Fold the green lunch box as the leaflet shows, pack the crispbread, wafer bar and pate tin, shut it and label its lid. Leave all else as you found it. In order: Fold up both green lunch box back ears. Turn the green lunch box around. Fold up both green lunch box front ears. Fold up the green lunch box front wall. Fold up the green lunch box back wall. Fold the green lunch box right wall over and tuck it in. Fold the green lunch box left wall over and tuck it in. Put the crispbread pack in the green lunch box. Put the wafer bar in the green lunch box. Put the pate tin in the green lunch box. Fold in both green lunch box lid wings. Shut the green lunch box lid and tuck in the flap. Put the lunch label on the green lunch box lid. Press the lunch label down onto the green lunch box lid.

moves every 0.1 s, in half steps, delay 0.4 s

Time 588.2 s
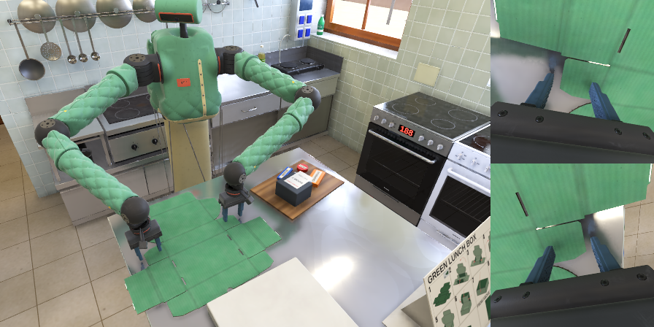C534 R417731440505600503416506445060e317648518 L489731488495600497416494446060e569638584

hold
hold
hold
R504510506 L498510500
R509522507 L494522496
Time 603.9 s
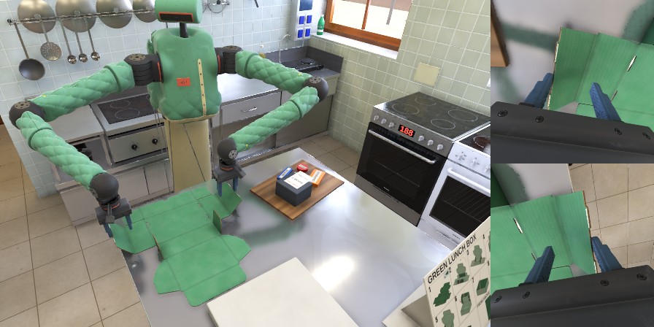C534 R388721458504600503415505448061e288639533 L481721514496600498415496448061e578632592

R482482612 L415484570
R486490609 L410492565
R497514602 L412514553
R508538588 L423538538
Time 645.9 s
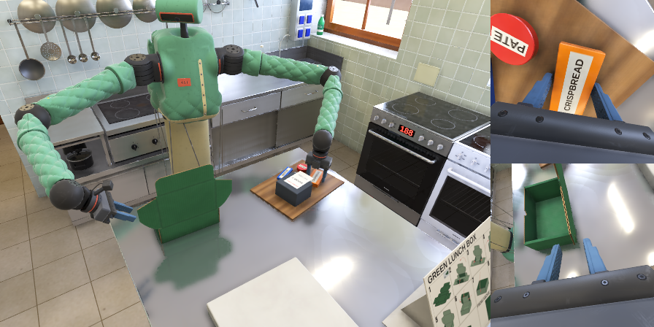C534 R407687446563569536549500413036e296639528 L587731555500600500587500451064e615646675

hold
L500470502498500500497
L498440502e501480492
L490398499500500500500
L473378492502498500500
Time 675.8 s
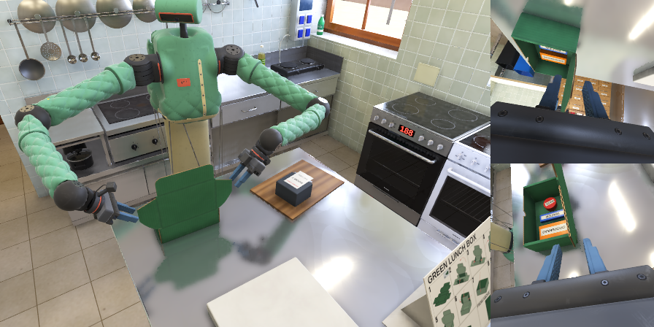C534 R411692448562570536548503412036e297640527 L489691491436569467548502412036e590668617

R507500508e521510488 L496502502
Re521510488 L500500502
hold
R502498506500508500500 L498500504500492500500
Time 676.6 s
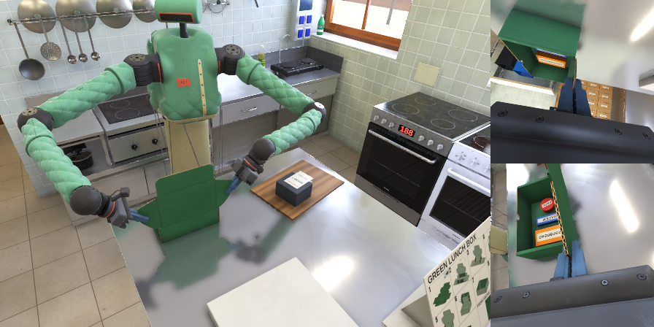C534 R416697451563570535546503411002e298642527 L483697488436569466549503413002e587670613

R498498530498568500500 L475502520498432498500e460576497
R502500528498568500500 L475502516498432498500
R506500526498560500500 L477502510498438500500
R505500520500548498500 L480502505500450500500
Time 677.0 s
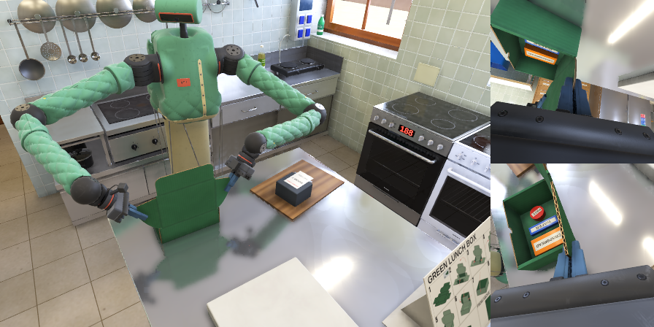C534 R415697455571570511514501401002e284639536 L481697492453570446576501435002e587678618

R507500518500542498500e496482502 L482500503500456500500
R507500520500542498500e502486498 L482500505500458500500
R509500519500542498500e502508498 L482500503500458500500
R511500519500542498500e508538495 L482500501498456500500
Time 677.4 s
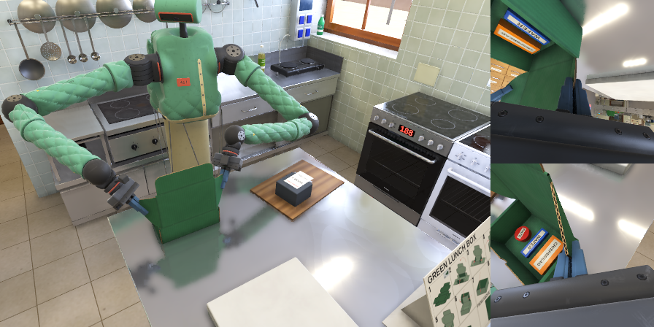C534 R415697460569569479471499404002e276634544 L477697494482569430596499474002e579688614

R511500519500542498500e512550493 L480500501498456500500
R513500519502546500500e521546484 L480500499498454502500
R517502519502556498500e536540471 L478502500498446502500
R517504519498554496500 L480502499494446500500
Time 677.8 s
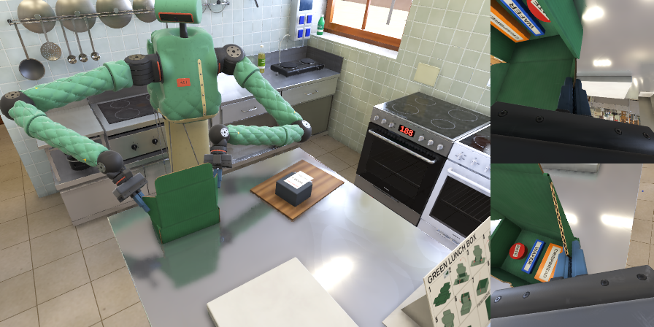C534 R416697462561568460446499416002e274633545 L474697494502568427600499501002e571693609

R513506519489542491500 L480508503486456497500
R503512520479526485500 L485512511475474490500
R495518520466510480500 L487518519467490482500e494510502
R489522521460500479500 L492522523460500479500e513506513
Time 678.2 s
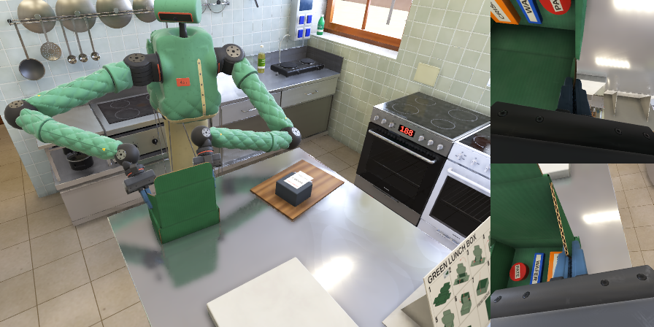C534 R419698466542566437417499444002e278643542 L469698494531566431591499541002e553699597

R489524521458496479500 L494524523458504477500e517506517
R489524517459496481500 L493524521460504477500e513506515
R491524513463494485500 L497524516464504477500e509504511
R493518509469494488500 L499518512470506480500e509500507
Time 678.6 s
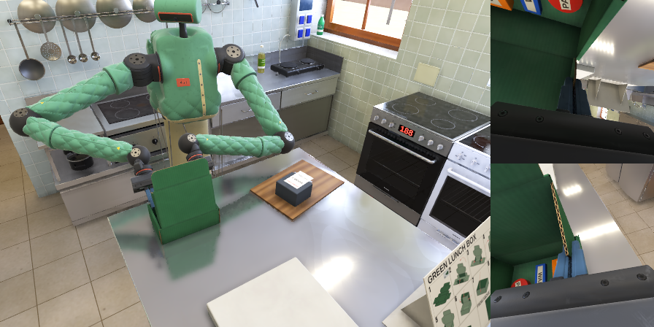C534 R418701470542545421412501453002e276652546 L466701496545545423586500550002e550702597

R495514508477496492500 L501514510479504485500
R498508506486498495500 L501506508487504491500
L500502506494502496500
hold
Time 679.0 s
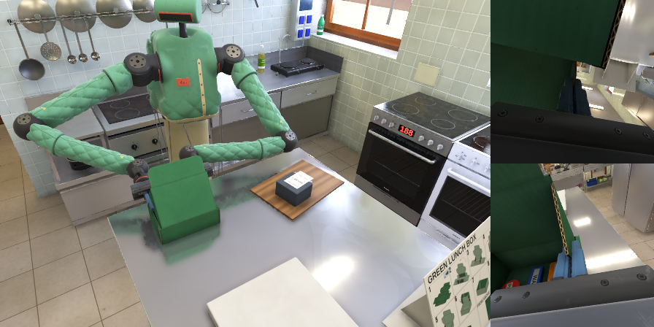C534 R417706472550517415414499449002e273661552 L465706499546518413588498547002e554702600

hold
R500498502500500500515
hold
hold
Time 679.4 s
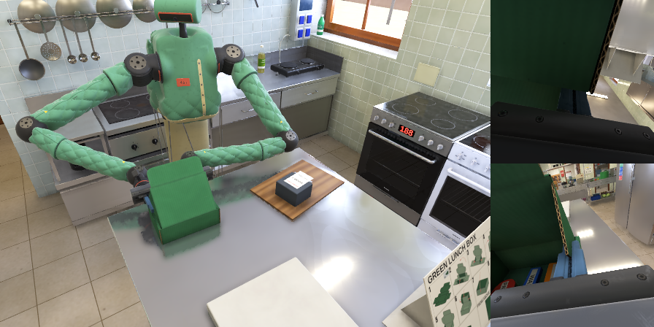C534 R416708473551510415414497448002e273664554 L465708500546511412589498546002e554702600

R500496502
R500494504
R495494514
R486492529
R472490552e476482522
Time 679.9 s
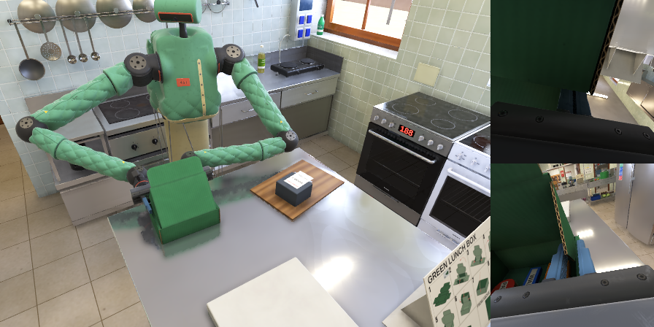C534 R416708473551510415414497448017e273664554 L465708500546511412589498546002e554702600

R455486573500500502500e460468535
R449474566503498510500e455452539
R446460536506498522500
R452452499509494535500 L502496502
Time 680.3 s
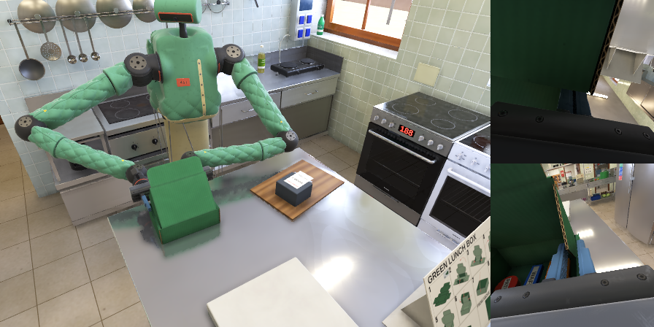C534 R413707478551511415414498448017e269661557 L465708500546511412589498546002e554702600

R462454477511490547500
R470454468512488553531
R478452468514486553500
R486452467516484551500
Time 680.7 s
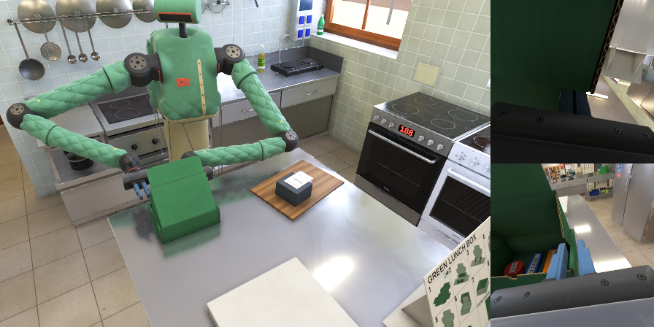C534 R403702486551518416416490447017e262653563 L464708500546511412589498546002e554702600

R494452468516482549500
R502452468516478549500
R512448467518472553500
R524446466522468555500
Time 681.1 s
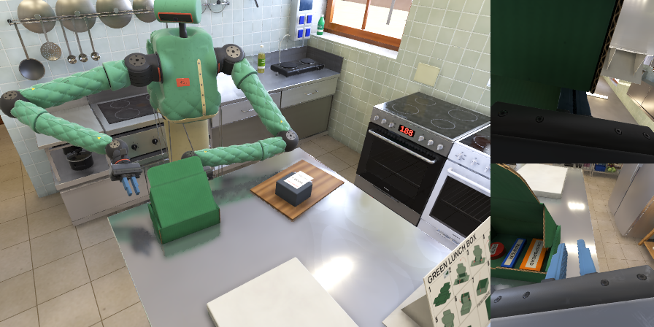C534 R397692478546546424431464437040e257639566 L465708500545511412589498546002e555702601

R538444469526462556500e577472406
R550438468531454562500e600462388
R567436479535446562500e620458379
R578444496538442555500e634460384 Le496502496
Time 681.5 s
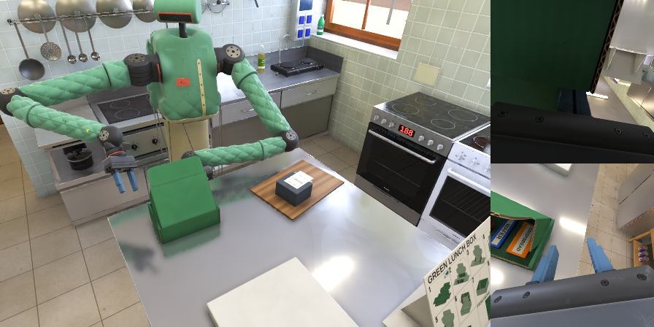C534 R398682471537570439460453421048e264634557 L465708500545511412589498546002e555702601

R588456522544438551500e642464391 Le496504496
R592474545545436545500e645468403
R591494566539448533500
R587504570524468520500
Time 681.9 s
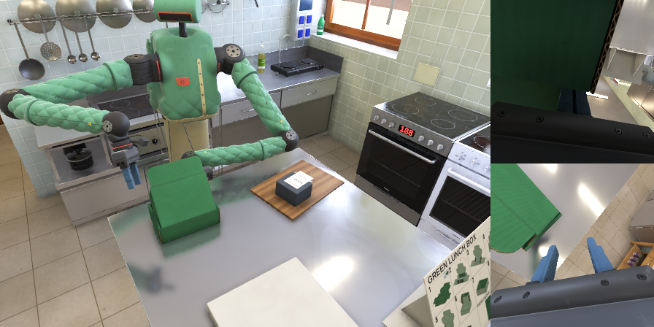C534 R411670466519593469510467406048e285626535 L465708500545511412589498545002e555702601

R583510570511486509500
R583510570e572506467
R577508561e562502473
R564506550 Le496498498
